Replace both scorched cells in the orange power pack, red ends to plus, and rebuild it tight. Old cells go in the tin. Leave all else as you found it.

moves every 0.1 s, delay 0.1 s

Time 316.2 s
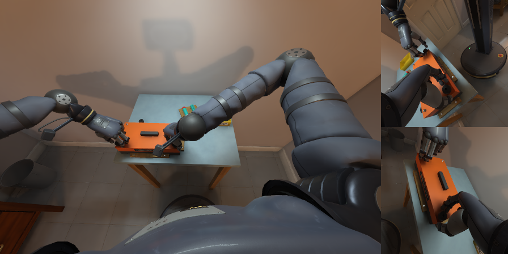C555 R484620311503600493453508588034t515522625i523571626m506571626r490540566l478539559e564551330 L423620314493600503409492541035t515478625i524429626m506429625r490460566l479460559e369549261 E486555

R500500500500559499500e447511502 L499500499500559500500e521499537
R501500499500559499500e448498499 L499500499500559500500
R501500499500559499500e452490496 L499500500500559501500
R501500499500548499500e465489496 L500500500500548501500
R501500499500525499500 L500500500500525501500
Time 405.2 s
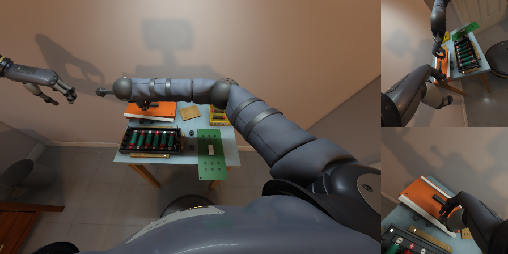C555 R447614353500600501503499600000t516542621i523555624m506553623r490542557l478541551e528565326 L382584339500600500404500470037t515479625i524428625m506428626r490460566l478461560e369548259 E486555

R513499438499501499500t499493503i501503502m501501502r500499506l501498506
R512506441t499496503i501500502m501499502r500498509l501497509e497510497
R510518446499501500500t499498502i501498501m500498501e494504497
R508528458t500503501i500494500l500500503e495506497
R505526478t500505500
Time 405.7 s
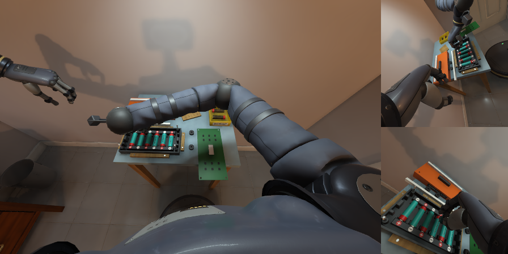C555 R453620324499600501504500600000t515539624i524553626m506551625r490540565l479539560e528568326 L382584339500600500404500470037t515479625i524428625m506428626r490460566l478461560e369548260 E486555

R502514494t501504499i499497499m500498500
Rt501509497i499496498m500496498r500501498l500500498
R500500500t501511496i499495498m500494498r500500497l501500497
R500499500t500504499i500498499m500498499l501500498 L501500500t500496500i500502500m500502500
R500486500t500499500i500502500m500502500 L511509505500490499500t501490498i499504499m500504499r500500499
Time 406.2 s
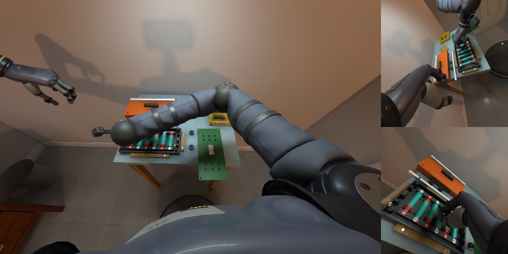C555 R453623323500600500504500600000t515542624i524550625m507550625r490540563l479539557e528570325 L382584339500600500404500470035t515478625i524429625m506428626r490460566l478461560e369548260 E486555

R500468501t500490500i501511501m500512500r500500501l500500501e499474505 L526522514501476499500t500497500i500501500m500501500r500501500
R501459508497500500500t500481500i501519501m501520500r500500502l500500502e502453508 L537533520501466499500t500490498i499504500m500505499r500500499
R501457517492500500500t500481500i500519500m500519500e509454508 L543537522501461499500t502476492i499512497m499512496r500500498l501499498
R502463524489500500500r500500502l500500502e514472506 L542536521502462498500t500496499i500502499m500503499r500499500l501500500
R502474527487500501500e514487505 L536532517503467498500t499510502i501497501m500497501r500500501l500500501
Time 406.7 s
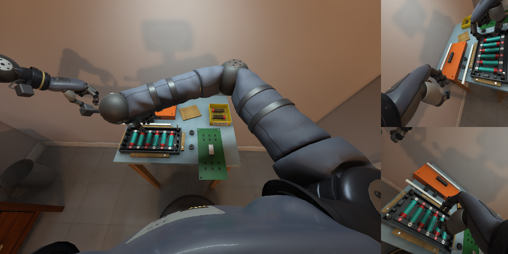C555 R454603329500600490504510599034t515522624i524572626m507572625r490540565l479539559e531553329 L400600349501600501437502422005t516458620i523438623m506438623r490460565l479461558e366552254 E486555

R502482529487500501500t500498500e512494504 L532530513503470499500
R501485529487500500500 L529531510502471499500
R501486529487500500500 L526532506503472499500t500503501e506515512
R501487529487500500500 L524536501502472500500e507530511
R501490521491500501500 L517535500502478500500e507530509
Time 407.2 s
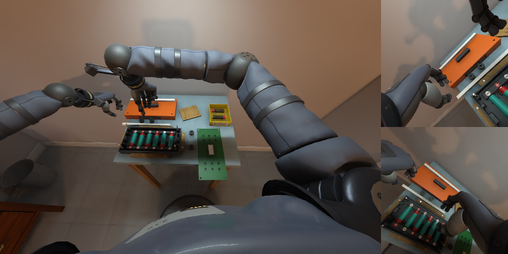C555 R455595343499594466504534594038t515520624i524573625m507573625r490540566l479539560e535551329 L415618353500600505485505401026t515474624i524433625m506433625r490460566l478461560e369559259 E486555

R501496509 L507532501
R501499501500500500500 L501522501
L500510500
hold
R500500500
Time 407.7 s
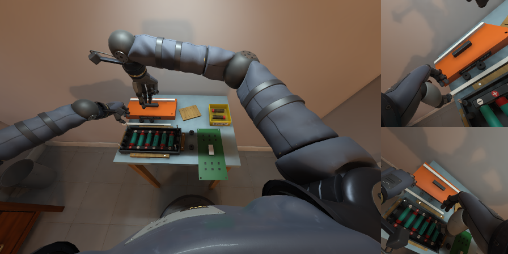C555 R455594345498593463504537593038t515520624i524573625m507573625r490540566l479539560e535550329 L417628353500600507494507400026t515474625i524433625m506433625r490460566l478461560e370565261 E486555

hold
hold
L499509499501499499500t500498500
L498517499t501490498i499504499m500503499r500500499l500500499
L498519499t500498500i500503500m500502501r499500500l501500500
L499515500t501491498i499505499m500503499r500500499l501500499
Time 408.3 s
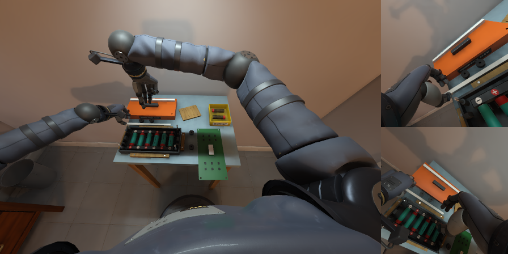C555 R455594345498593463504537593038t515520624i524573625m507573625r490540566l479539560e535550329 L417633353501600508495508400018t515468624i523435625m506435625r490460566l479461559e371568260 E486555

L500514500t500503501i500500501m500501501r500500501l501500500
L501512500i500499500
L501507500m500499501
hold
Lm501499500
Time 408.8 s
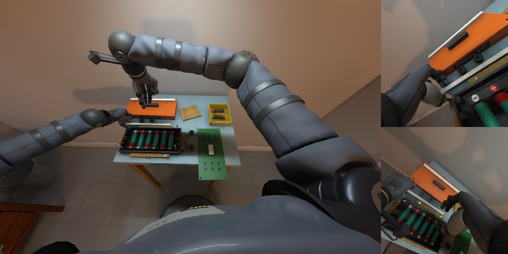C555 R455594345498593463504537593038t515520624i524573625m507573625r490540566l479539560e535550329 L417638353501600508495508400021t515471625i523435625m507435625r490460566l479461559e371570260 E486555

Lm501499500
Lt500495500i500503500m500504500
Lt500494500m500505500
L500500500t500494500i500504501m500505500
Lt500494500i500504501m500505500
Lt500496500i500505500m500505500
Lt500500499i500507499m500500499
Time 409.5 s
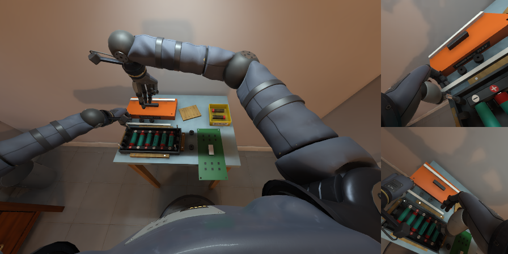C555 R455594345498593463504537593038t515520624i524573625m507573625r490540566l479539560e535550329 L417638353501600508495508400010t515465625i524440626m507441626r490460566l479461559e371570260 E486555

Lt500492497i500504498m499504498r500500499
Lt501482493i499507497m499508496r500500497l500500498
Lt503473490i498510496m499512495l500500497
Lt503472488i497512495m499513494r500500497
Lt503473489i497513495r500500497l501500497
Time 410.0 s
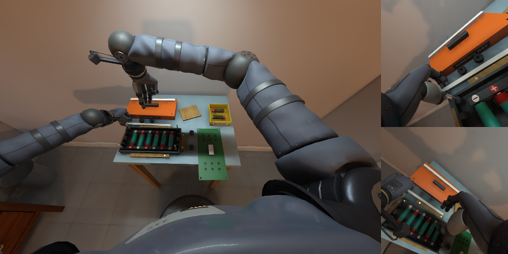C555 R455594345498593463504537593038t515520624i524573625m507573625r490540566l479539560e535550329 L417638353501600508495508400007t515463624i524442625m506442625r490460564l479461557e371570260 E486555

Lr500500497
Lr500500497l501499498
Lr500500497l500500498
hold
L500499500r500499498l500499498
L500495500
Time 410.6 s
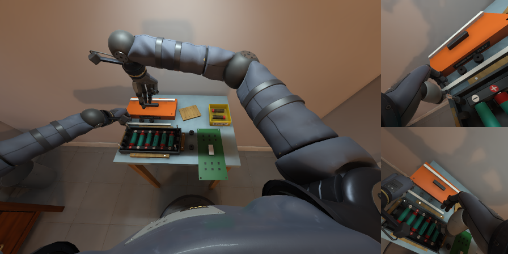C555 R455594345498593463504537593038t515520624i524573625m507573625r490540566l479539560e535550329 L417638353501600508495508400007t515463624i523442625m506442625r490460559l479461553e371570260 E486555

L500491500
L500489500r499499499l500499499
L500488500
L500481500e497489499
L501473500r500499499e497485500
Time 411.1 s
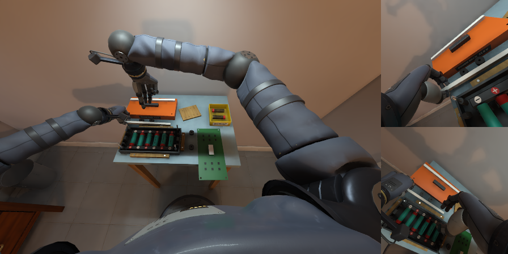C555 R455594345498593463504537593038t515520624i524573625m507573625r490540566l479539560e535550329 L417633353501600508495508400007t515463624i523442626m506442625r490459557l478459551e370567260 E486555

L500470500
L500472499
L500483499
L501494500
hold
